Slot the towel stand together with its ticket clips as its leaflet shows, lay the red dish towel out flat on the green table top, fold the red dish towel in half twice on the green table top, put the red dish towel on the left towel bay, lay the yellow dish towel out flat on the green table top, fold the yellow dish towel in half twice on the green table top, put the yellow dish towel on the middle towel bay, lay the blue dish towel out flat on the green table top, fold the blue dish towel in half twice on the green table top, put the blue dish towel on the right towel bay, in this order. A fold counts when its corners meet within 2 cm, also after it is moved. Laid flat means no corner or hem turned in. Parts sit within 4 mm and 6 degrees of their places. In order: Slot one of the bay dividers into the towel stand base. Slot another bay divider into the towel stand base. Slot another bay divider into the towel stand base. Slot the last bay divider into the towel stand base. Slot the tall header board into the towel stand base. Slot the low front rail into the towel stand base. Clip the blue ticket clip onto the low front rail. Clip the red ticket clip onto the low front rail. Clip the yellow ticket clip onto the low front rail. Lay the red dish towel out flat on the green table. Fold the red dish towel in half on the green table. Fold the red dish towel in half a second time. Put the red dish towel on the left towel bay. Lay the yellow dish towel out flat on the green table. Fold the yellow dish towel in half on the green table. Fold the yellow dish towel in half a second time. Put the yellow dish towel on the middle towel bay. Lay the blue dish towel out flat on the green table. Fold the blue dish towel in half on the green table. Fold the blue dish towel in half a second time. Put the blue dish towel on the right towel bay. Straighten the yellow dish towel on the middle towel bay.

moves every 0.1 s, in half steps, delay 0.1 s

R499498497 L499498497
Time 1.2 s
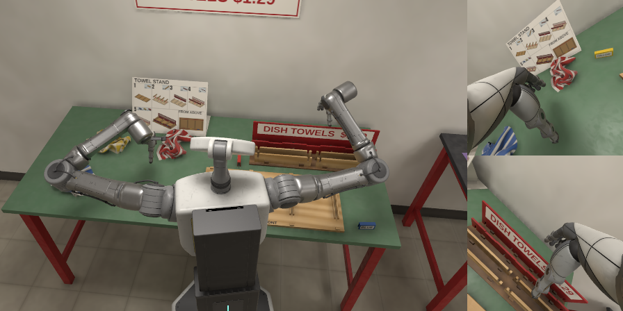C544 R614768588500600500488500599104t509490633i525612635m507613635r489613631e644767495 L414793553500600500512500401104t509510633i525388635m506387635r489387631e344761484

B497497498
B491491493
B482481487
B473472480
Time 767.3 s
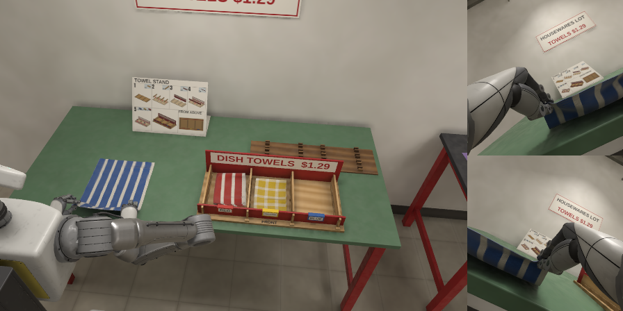C544 R393824498488557582506418558000t517539635i525553635m507553637r489552632e475782436 L332824505530556577493582443000t517461635i526447635m506447636r489448632e236788466

R503466532485500503500t503524491e512460523 L503468532485500503500t501487496
R502468536483500502500t503524491e512460523 L502468536483500502500t501487496
R503470539480500502500t503524491e510460522 L503470539480500502500t501487496
R504472541477500503500t503524491e510456522 L502470540479500504500t501487496
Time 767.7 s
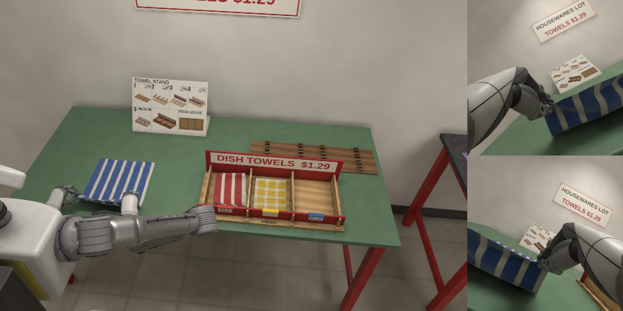C544 R393818505487566574507427568000t517539635i525552635m507553637r489552632e478774441 L333818512529566569492573433000t517461635i526448635m506447636r489448632e233781470

R505472544477500503500t503524491e508452526 L503472543477500503500t502486496m500504498
R505472544477500503500t503524491 L502472545477500503500t502484495i497508497m500505498
R502472545476500502500t503524491 L504472546477500503500t502482494i497509496
R504474546476500502500t503524491 L504472546477500503500t502480493i497510496m499506497e501448531
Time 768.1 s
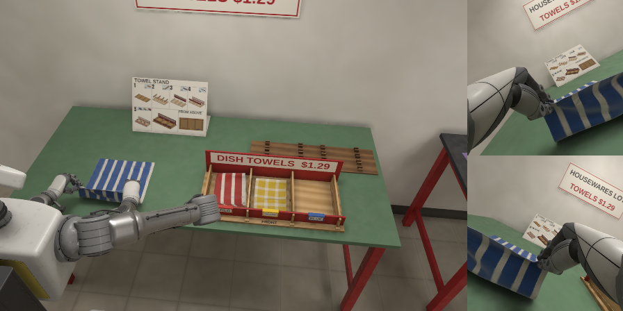C544 R394814515486578561509440579000t517539635i525552635m507553637r489552632e480764446 L333813522527578557490561421000t517461635i526447635m507447636r489448632e232772476

R504476546477500503500t503524491 L504476546477500503500t502479492i496512495e503446532
R505480547477500503500t503524491 L504480546476500502500t503477491m499507496e505448528
R505486547476500502500t503524491 L503486548476498502500t503477492e507452527
R504492549476500502500t503524491i497488495 L503492548477498503500t503477492e512454528
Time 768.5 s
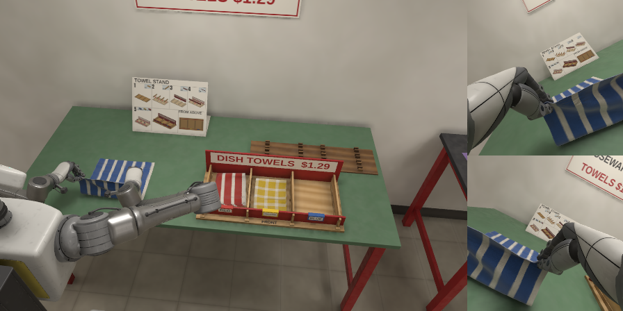C544 R394810525484588546510455589000t517539635i525552635m507553637r489552632e480753451 L334810532526587542490545411000t517460635i525447635m507448636r489448632e232761482

R503498550476502502500t503524491 L503498550476500505500t503477492
R503500550476500502500t503524491 L504500553475500504500t502478491i496514494
R503500550476500502500t503524491e479458536 L503500550475500504500t502478491
R505500551477500503500t503524491e475456539 L504500549476500502500t502478491i497514494
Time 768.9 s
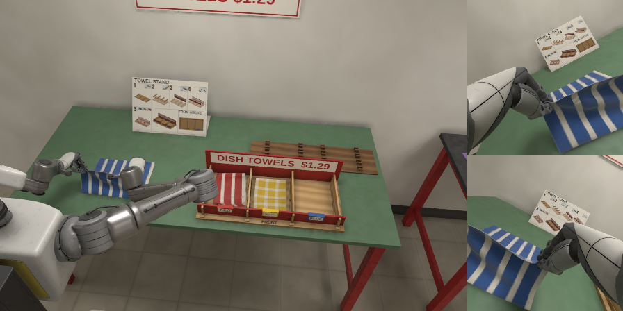C544 R395810535482594529510473596000t517539635i525552635m507553637r489552632e478745458 L335810542524594525489528405000t517460635i523446636m507448635r489448632e234752487

R506502550477500503500t503524491e475462536 L503502550477500503500t502477492
R505506544477500503500t503524491 L503504548477500503500t502477492
R504508541480502502500t503524491 L503508543480500502500t502478492
R505512540481502501500t503524491 L503512539482500503500t502479492
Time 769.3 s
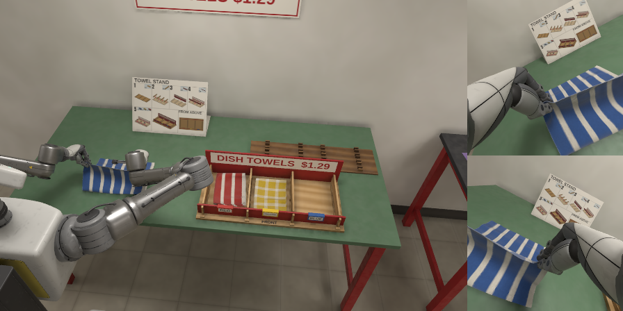C544 R396812546480597512511490599000t517540635i525552635m507553637r489552632e473736465 L335812553522597507488510401000t517459635i524446636m507448635r489448632e239743493

R504516537483500502500t503524491 L502516536485500503500t502479492
R504516537485500503500t503524491 L503516534485500503500t502479492
R502518536486500501500t503524491 L502518533485498503500t502479492e537486519
R502518536484500500500t503524491 L503516534485498503500t502479492e543484522
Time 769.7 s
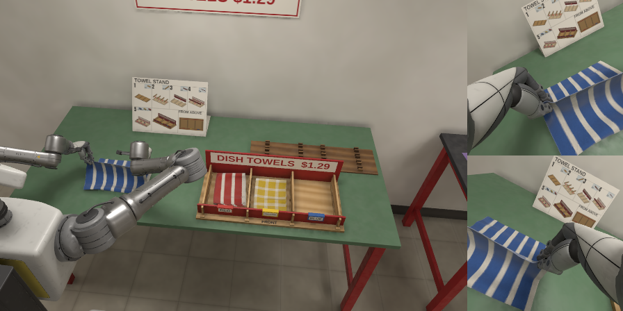C544 R396816554479598499511503599000t517540635i525552635m507553637r489552632e467733471 L336816560520598495488497401000t517459635i524446636m507448635r489448632e245740497

R503520534484500500500t503524491e454484540 L502518536485500503500t502479492e545488519
R503518534486500501500t503524491 L502518533485500503500t502479492e548492521
R503514534486500501500t503524491 L502516533487500502500t502479492
R504516530487500502500t503524491 L502516529487500502500t502479492
